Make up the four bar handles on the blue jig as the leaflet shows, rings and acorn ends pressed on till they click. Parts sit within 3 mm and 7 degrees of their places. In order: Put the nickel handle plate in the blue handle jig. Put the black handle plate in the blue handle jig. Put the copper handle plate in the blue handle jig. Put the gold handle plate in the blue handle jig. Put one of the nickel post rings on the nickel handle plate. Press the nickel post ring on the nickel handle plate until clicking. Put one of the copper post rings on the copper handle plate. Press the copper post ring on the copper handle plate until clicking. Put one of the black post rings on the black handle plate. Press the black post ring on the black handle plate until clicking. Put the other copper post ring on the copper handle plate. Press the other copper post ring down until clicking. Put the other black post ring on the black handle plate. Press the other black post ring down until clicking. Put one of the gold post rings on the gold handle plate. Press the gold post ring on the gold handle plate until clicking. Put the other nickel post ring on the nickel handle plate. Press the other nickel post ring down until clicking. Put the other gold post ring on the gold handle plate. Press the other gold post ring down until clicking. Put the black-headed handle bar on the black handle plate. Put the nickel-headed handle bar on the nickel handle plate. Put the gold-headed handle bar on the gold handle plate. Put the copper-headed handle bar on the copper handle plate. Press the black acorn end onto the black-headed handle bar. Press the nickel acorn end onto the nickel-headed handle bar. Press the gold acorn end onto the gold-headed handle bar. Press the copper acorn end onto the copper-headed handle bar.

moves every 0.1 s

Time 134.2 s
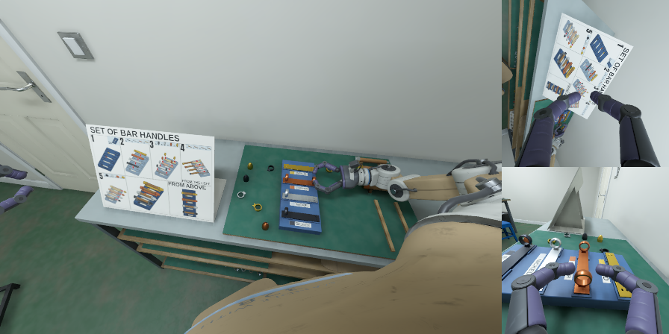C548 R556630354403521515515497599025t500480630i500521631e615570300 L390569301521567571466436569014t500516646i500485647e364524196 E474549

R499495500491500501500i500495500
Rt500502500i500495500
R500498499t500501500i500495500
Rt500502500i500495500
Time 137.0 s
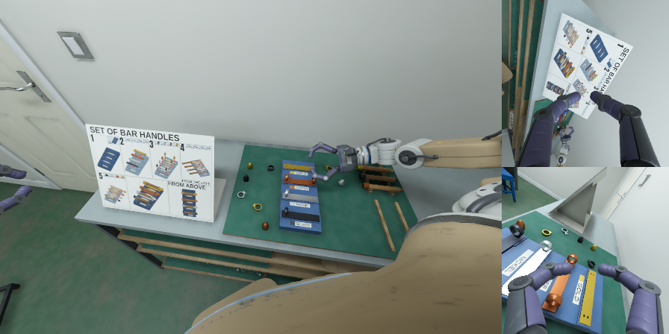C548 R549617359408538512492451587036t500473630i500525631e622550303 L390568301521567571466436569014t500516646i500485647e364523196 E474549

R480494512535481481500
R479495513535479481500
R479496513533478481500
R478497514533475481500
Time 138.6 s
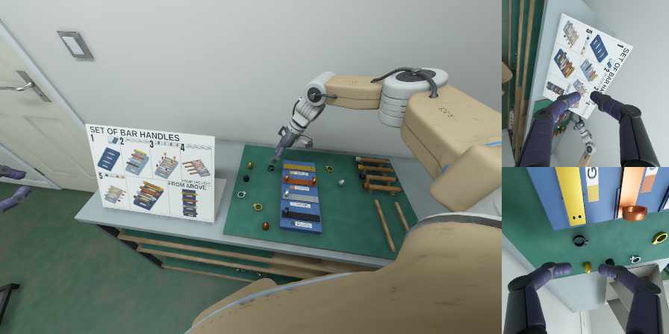C548 R523630377464593498476489404036t500473630i500525631e578543333 L390568300521567571466436569014t500516646i500485647e365523196 E474549

R496518501511466488500
R497516501508472491500
R498514501505479493500
R499514500503486495500
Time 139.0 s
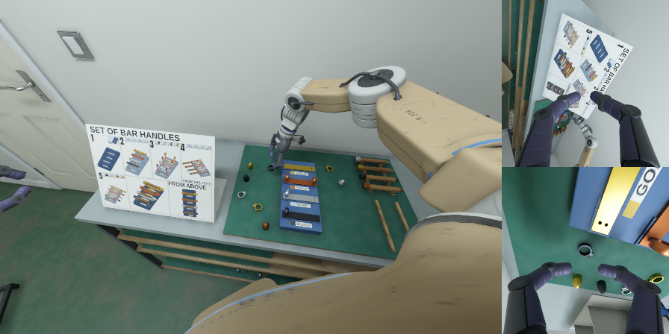C548 R522637378476597496512499401036t500473630i500525631e563544335 L390568300521567571466436569014t500516646i500485647e365523196 E474549

R499517499502493498500
R499519499
R500513499
hold
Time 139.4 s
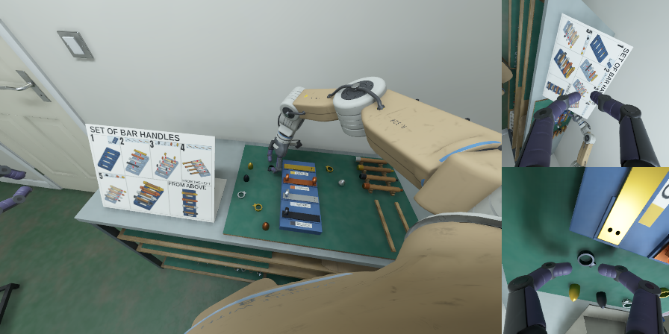C548 R521644378478597496517500401036t500473630i500525631e557549334 L390568300521567571466436569014t500516646i500485647e365523196 E474549

hold
hold
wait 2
R502498498
R503498498
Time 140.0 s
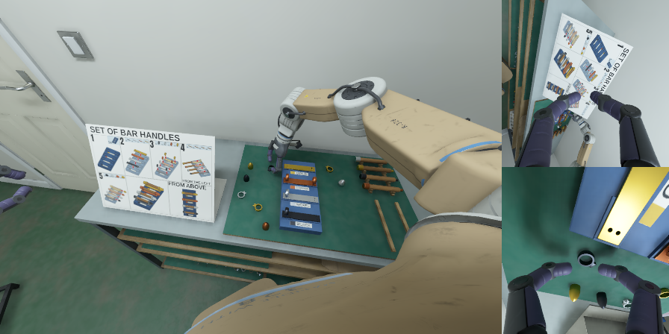C548 R521643378477597497516500401036t500473630i500525631e558549334 L390568300521567571466436569014t500516646i500485647e365523196 E474549

hold
hold
hold
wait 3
R501503498500503500500
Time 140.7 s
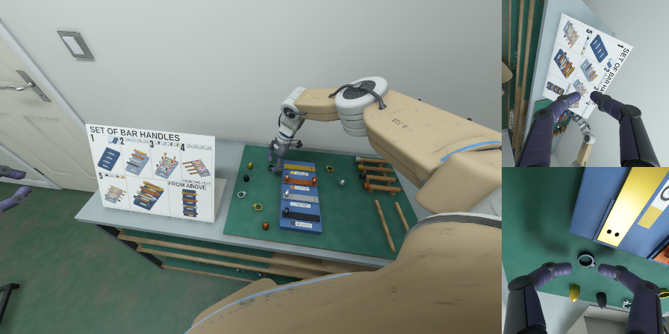C548 R522643378477597497516500401036t500473630i500525631e558549334 L390568300521567571466436569014t500516646i500485647e365523196 E474549

R501507497500505499500
R501509497
R501508498500501500500t500506500i500495500
R501506499
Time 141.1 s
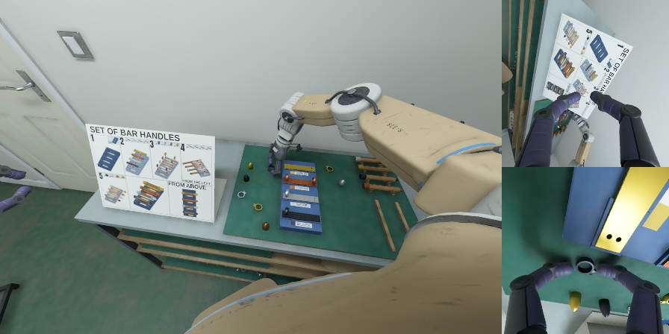C548 R522648378478598497512500401030t500476630i500523631e557551333 L390568300521567571466436569014t500516646i500485647e365523196 E474549

R501504498t500505500i500495500
Ri500495500
Rt500497500i500499500
Rt500499499i500497499
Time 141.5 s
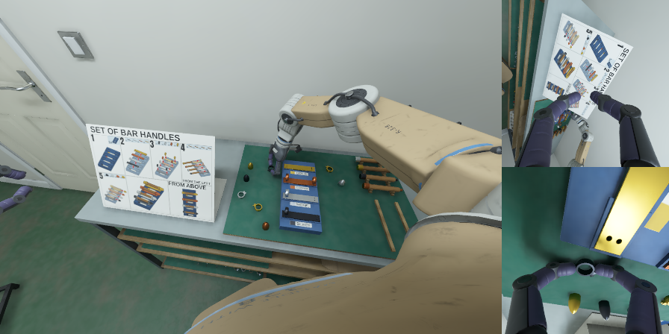C548 R522648378478598497512500401027t500478630i500521630e556552333 L390568301522567571466436569014t500516646i500485647e365523196 E474549

Rt500501498i500494497
Rt500503498i500492497
Rt500503499
Rt500504500i500494499
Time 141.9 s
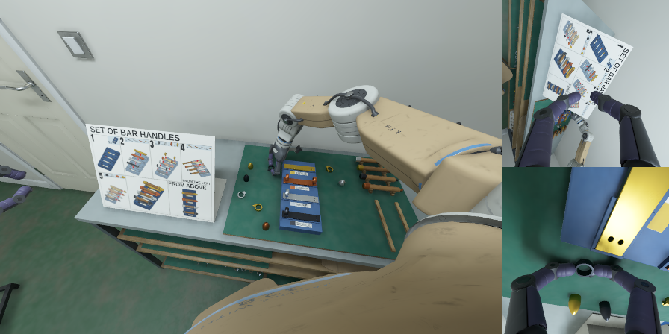C548 R522648378478598497512500401024t500478629i500519629e556553333 L390568300522567571466436569014t500516646i500485647e365523196 E474549

R501496499t500504499
R501492498500501500500
R500488497500503500500t500503499i500495498
R499486495500507500500t500501500i500497499
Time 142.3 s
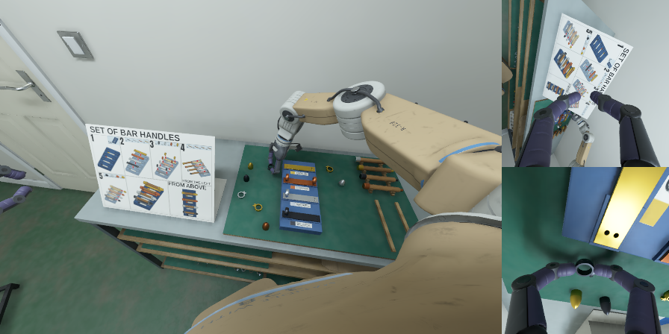C548 R521645378478598498509500400024t500479629i500519630e558551334 L390568300522567571466436569014t500516646i500485647e365523196 E474549

R498489493500514500500
R497494492500521500500
R497499491500527500500e514501500
R496501491500530500500t500502499e511503499
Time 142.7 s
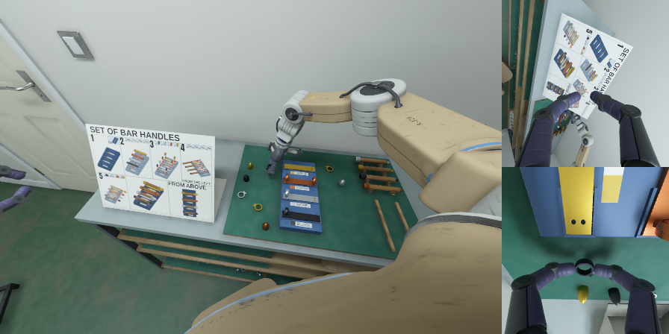C548 R520644375479598506476501403024t500478630i500519630e565549334 L390568300522567571466436569014t500516646i500485647e365523196 E474549

R496501492500526501500t500503499i500496498e507504499
R497502492500520501500i500495498
R495505491500511501500t500504498
R495509491t500503499
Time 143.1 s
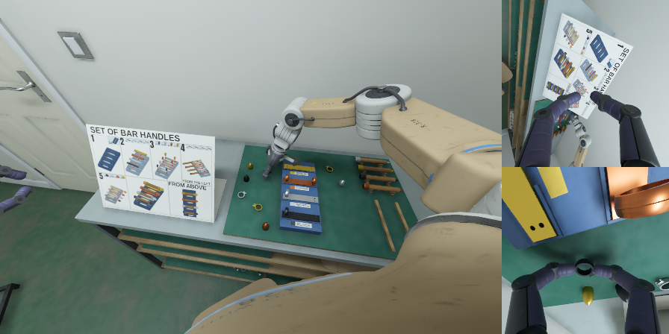C548 R518646372480597511454500411024t500478630i500519630e568551334 L390569300522567571466436569014t500516646i500485647e365523196 E474549

R497509494t500502499i500498499
R500505497500500500500
R501501498
Ri500497499
hold
Ri500496499
Ri500497499
Rt500501500i500499500
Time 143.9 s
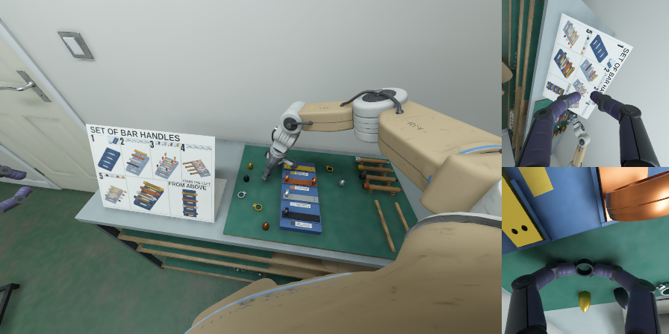C548 R517649371480597510454500411024t500478629i500519630e568553333 L390569300522567571466436569014t500516646i500485647e365523196 E474549

Rt500499500i500501500
Rt500497500i500504500
R501499499t500495500i500505500
R501495499
R501491499
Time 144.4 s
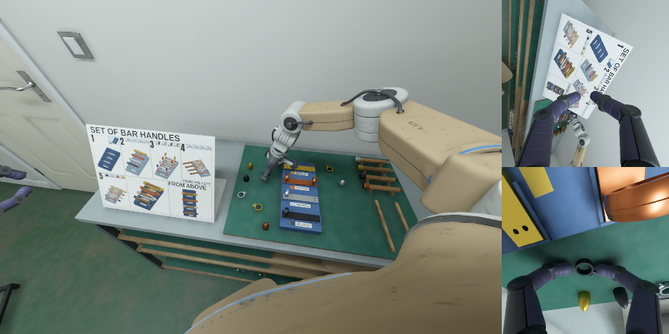C548 R517648371480598510454500411033t500473629i500523630e568553333 L390569300521567571466436569014t500516646i500485647e365523196 E474549

R501489500500497500500i500502500
R501489500500493500500t500500501i500502501
R500492500500487499500
R501495499500480499500t500501500
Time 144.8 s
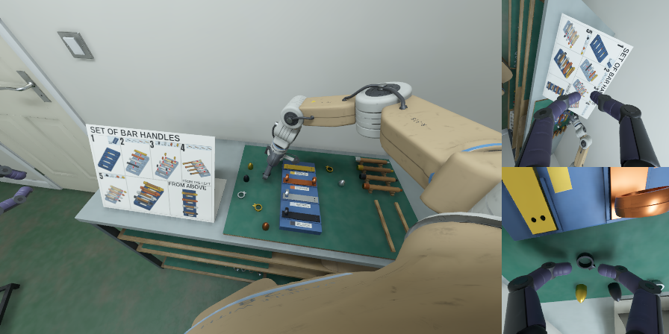C548 R517645371480598508463500407036t500473630i500525630e568550334 L390569300521567571466436569014t500516646i500485647e365523196 E474549

R500496500500473499500
R501496500499469499500
R500495500499468500500
R500495499500471501500
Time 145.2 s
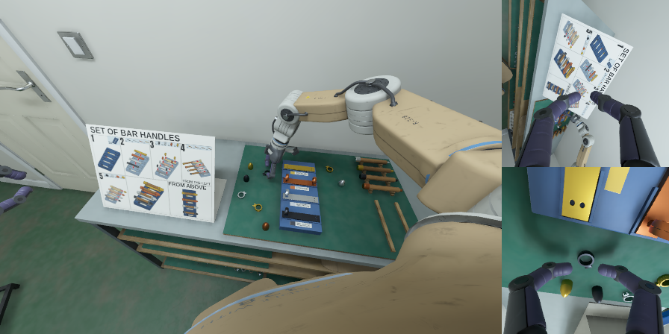C548 R517643371479598498509500400035t500474630i500525631e562548334 L390569300521567571466436569014t500516646i500485647e365523196 E474549

R501496499500475501500
R502497499500481501500
R501500499500489501500
R501503498500495501500
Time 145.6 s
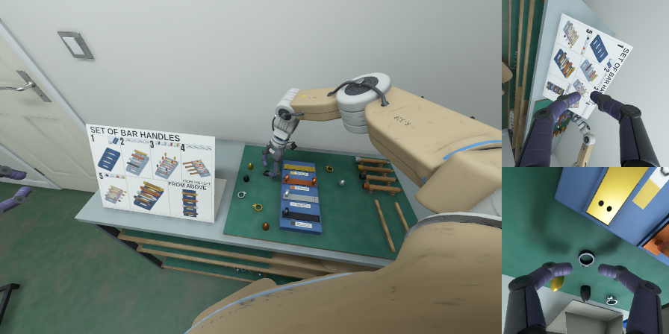C548 R517643371479597493532500405035t500474630i500525631e558547334 L390569300521567571466436569014t500516646i500485647e365523196 E474549

hold
hold
hold
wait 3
R502503498500501500500
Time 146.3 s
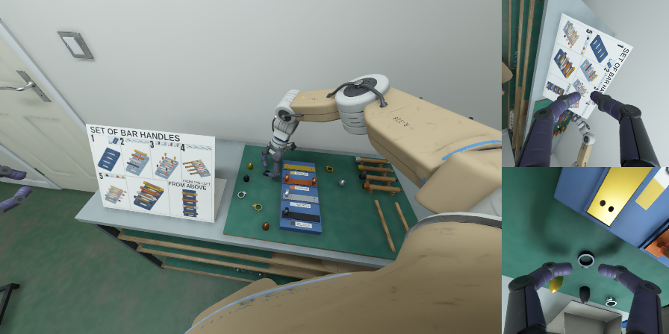C548 R517644371479597493533500405035t500474630i500525631e558548334 L390569300521567571466436569014t500516646i500485647e365523196 E474549

R503507497500502500500
R502509497
R501508498t500505500i500495500
R501506499
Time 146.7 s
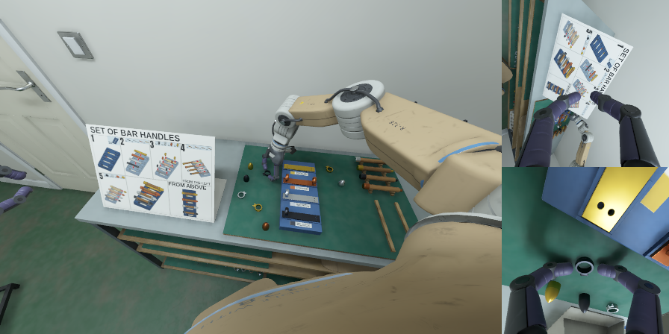C548 R517648370479597493531500405033t500475630i500525631e557550334 L390569300521567571466436569014t500516646i500485647e365523196 E474549

R501503499i500495500
Rt500502500i500495500
Rt500497500
Rt500499499i500498499
Rt500502499i500496498
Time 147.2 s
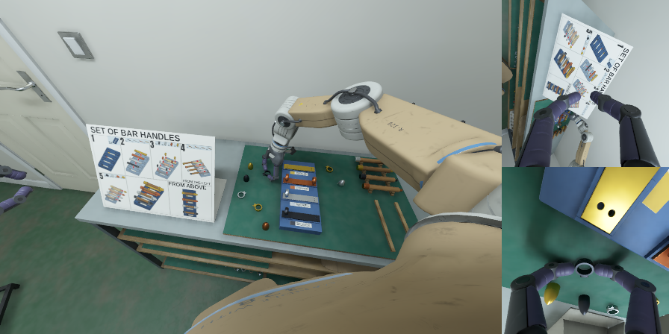C548 R517648371479597493531500405027t500476630i500520630e557551334 L390569301521567571466436569014t500516646i500485647e365523196 E474549

Rt500505498i500493497
R502500499
R502499498t500505499i500492498
R502496498
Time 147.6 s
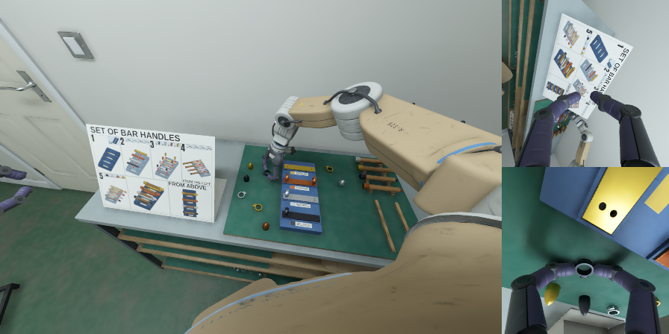C548 R517649371479597493531500405024t500478629i500519630e557551334 L390569300522567571466436569014t500516646i500485647e365523196 E474549

R502492499
R501483498500501500500t500503499i500495498
R502476497500504501500t500502500i500497499
R502476496498511503500t500502499
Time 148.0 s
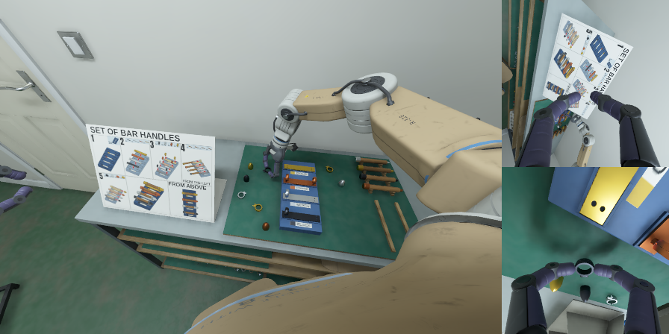C548 R518642370477597494527500404025t500478630i500519631e561547334 L390569300522567571466436569014t500516646i500485647e365523196 E474549

R503479496496518505500i500496498
R504479496493526507500
R505475495491533509500
R508472491488538511500t500503499i500495498
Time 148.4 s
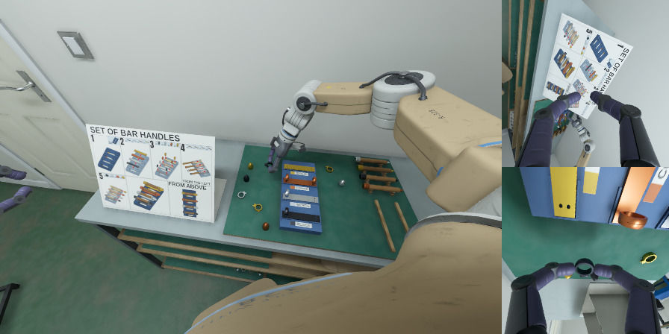C548 R518633369465594496488491401025t500478630i500519630e574545334 L390569300522567571466436569014t500516646i500485647e365523196 E474549

R510472487486541512500i500496499e548499489
R513476482483541513500i500496498
R515482478481539514500i500495498
R518490475479539515500t500504498i500494497
